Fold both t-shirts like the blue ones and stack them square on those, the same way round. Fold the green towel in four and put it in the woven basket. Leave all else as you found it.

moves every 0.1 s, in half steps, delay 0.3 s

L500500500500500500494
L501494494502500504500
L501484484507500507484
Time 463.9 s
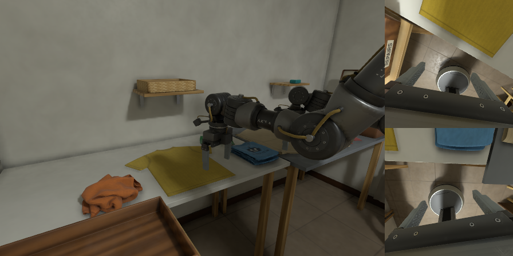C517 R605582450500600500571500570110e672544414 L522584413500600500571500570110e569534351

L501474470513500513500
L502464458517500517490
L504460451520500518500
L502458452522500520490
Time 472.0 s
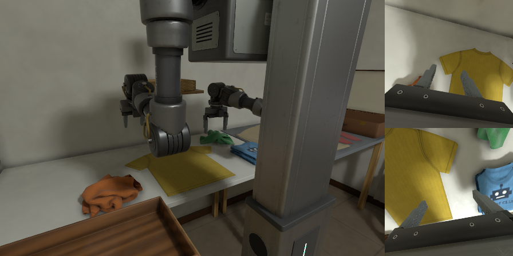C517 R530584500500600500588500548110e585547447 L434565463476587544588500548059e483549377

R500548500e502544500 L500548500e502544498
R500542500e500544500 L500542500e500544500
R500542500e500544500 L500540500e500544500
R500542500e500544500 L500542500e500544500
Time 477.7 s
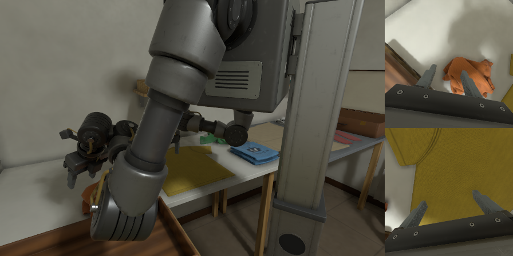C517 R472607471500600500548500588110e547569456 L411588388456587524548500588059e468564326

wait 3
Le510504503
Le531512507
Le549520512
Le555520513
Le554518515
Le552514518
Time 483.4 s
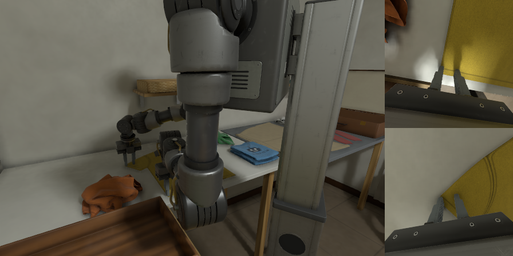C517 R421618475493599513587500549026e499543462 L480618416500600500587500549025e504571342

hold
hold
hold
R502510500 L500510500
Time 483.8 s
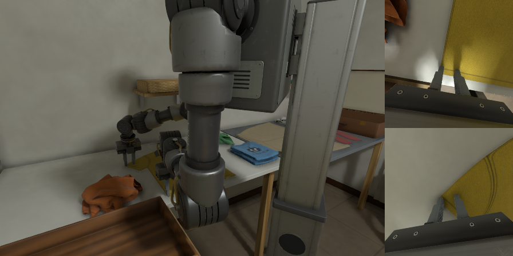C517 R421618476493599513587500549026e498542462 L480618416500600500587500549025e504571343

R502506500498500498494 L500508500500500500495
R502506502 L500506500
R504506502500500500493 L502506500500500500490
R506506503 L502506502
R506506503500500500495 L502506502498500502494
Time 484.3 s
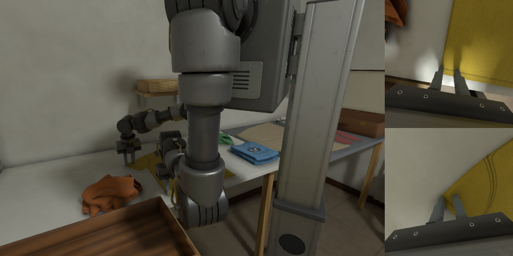C517 R420618475493599512587500549020e499543462 L480618416501600500587499549020e504572343

R506506503 L504506502
R506506503500500498497 L502506500500500500497
L504506502
R506506503502500500495 L504508502500500500495
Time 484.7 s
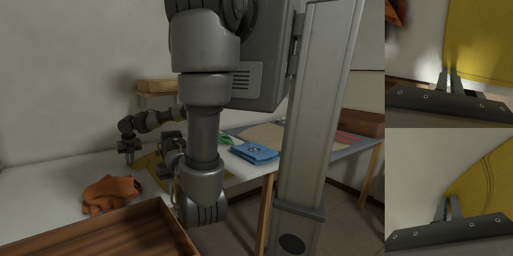C517 R421618476493599512587501549011e500544463 L480618416500600500587500549009e503571343

L504508502
R506506503
L502508502
hold
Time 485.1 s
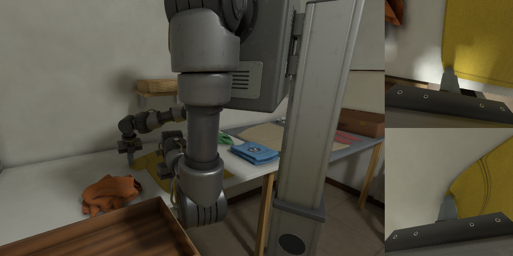C517 R422618476492599512587501549000e501545463 L481618417500600500587500549000e503571343

hold
hold
R509482507504502502500 L504496500500500498500
R517458511508502503500 L506486501502500498500
R523444514513500507500 L508480503504500498500
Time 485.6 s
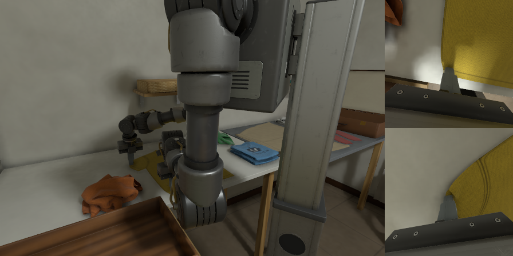C517 R422618476492599512587501549000e501545463 L481618417500600500587500549000e503571343

R527442514513500507500 L510478505504500498500
R533448515513500507500 L510482505
R536452519512500505500 L511482507502500498500
R540458523512500505500 L511484509502500498500
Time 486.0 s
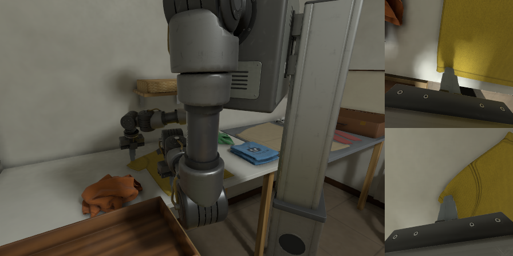C517 R425610478489598518587500549000e510552466 L482616417501600502587498548000e505571343

R542460522513500507500 L515486509504500498500
R548464524513500507500 L517486509504500498500
R548468524512500505500 L517488507
R532482517508500503500 L508494505500500498500
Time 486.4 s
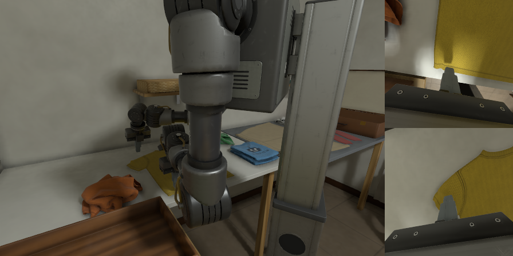C517 R433600482485595527587500549000e519556474 L484612419503600503587496548000e507571344

L502498502
hold
R500500500
hold
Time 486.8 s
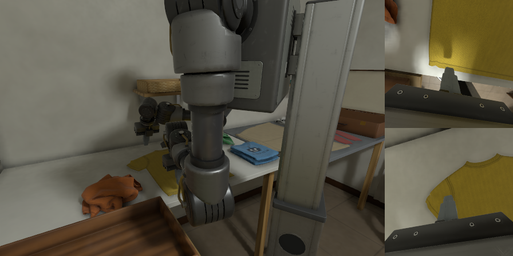C517 R440595486481592533587500549000e526558481 L487610420504600504587495548000e508571345

hold
R500500500
R498502498500500500510 L498502500500500500510
R487508493496500498500 L494502499500500500509
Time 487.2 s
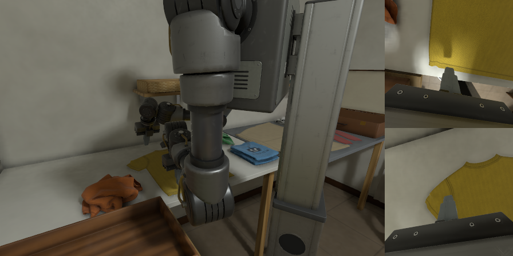C517 R440595486481592533587500549000e526558481 L487610420504600504587494548000e508571345

R479514486492500495522 L488504495498500502522
R468524479489500493500 L479508494
R462534475487500493517 L475512492496500504528
R460540477485500491500 L477514492496500504500
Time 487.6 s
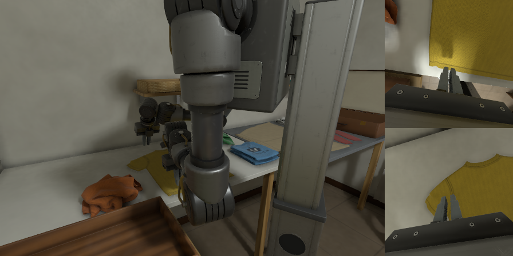C517 R439596486482593532587500549017e523557478 L486610420504600504587494548009e507571345

R464544477483500491515 L481514494496500504509
R468544481483500491500 L490516495496500502500
R472548482485500493500 L494518499
R479550488490500495500 L498522498498500502500
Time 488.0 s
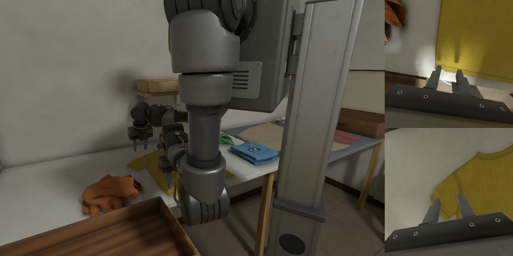C517 R431603481488597522587499549048e514554469 L482613418501600502587498548043e504571344

R485552489492500497500 L498524498
R494544495 L500520500
R498532498 L500514500
R502518500 L500508500
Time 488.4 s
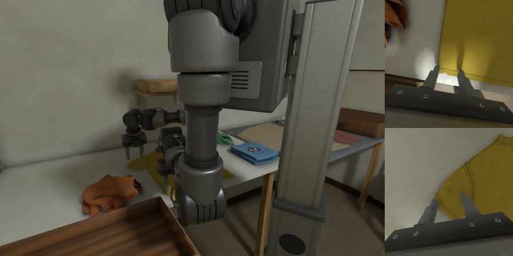C517 R426613478493599513587500549055e506549464 L481617418500600500587500548044e503571344

R500506500500500500497
R502506500500500500490
R500506500500500500490
R502506502500500500508
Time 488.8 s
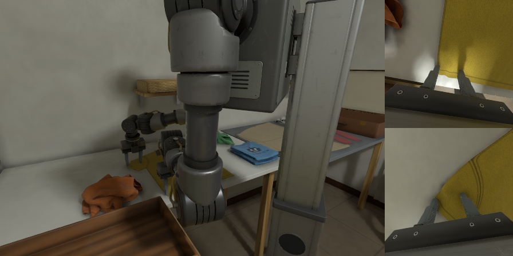C517 R426618477493599512587500549055e505548463 L480618418500600500587500549044e503571344

hold
hold
hold
hold
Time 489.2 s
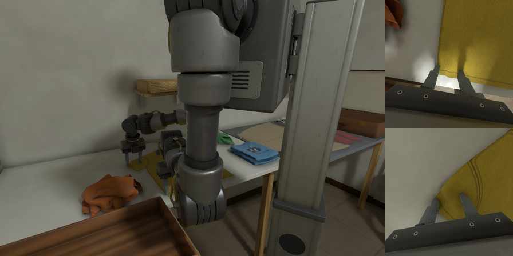C517 R425618477493599512587501549054e505548463 L480618418500600500587500549044e503571344

R502506502500500498493 L500508500500500500495
R504506504 L502508500
R506506503500500500490 L504508502498500500490
R506506505 L506508501
R508506505500500500495 L504508502500500500495
R508506505 L506508501
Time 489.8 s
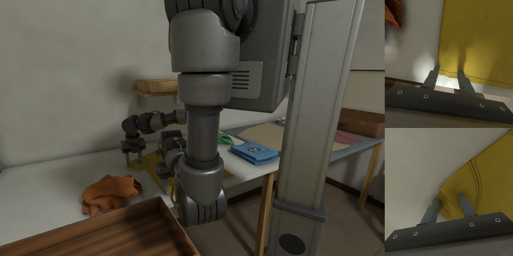C517 R426618477493599512587500549041e505549463 L481618418500600501587499549036e503571344

R508506505502500498494 L504508502500500500495
R508506505 L506508503
R508506505500500500494 L504508502498500500495
R509506507 L506508503
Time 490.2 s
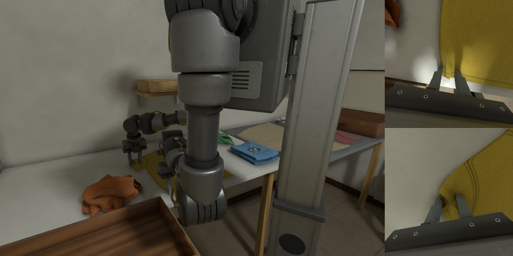C517 R427618478493599512587501549030e507550463 L482618418500600501587499548024e504571344

R509506507500500498494 L506508501498500500495
R508506505 L506508501
R508506505500500498494 L504508502500500500496
R508506505 L506508501
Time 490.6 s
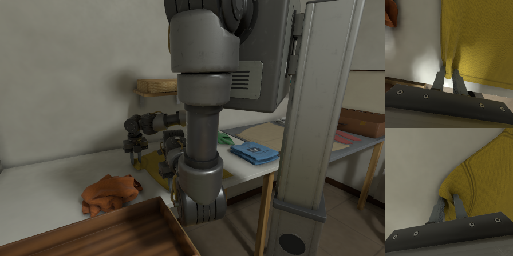C517 R428618479492599512587501549018e508551464 L483618419500600500587500549014e503571345

R508506505500500500496 L506508501500500500497
R508506505 L506508503
R508506505500500500495 L506508501
R508506505 L506508501
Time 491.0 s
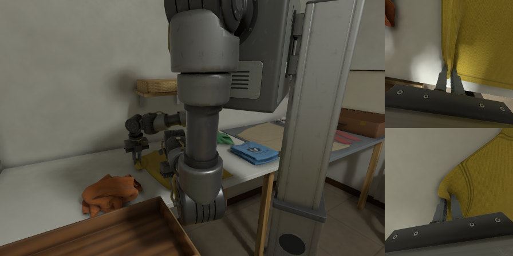C517 R429618479493599512587500549006e509552464 L483618420500600500587500549007e503571345

R510506505 L506508501
hold
L504508502
hold
